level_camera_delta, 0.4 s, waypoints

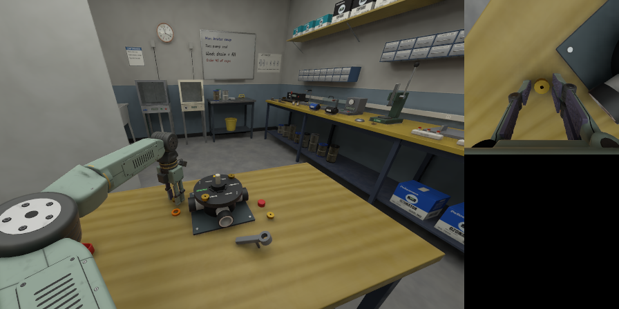R -236 447 533, 0 100 0, 89 0 -45, 39. Base. Camera 468, 0 43 90, 100 0 0

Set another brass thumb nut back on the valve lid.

R500500500500500500480 B500500500
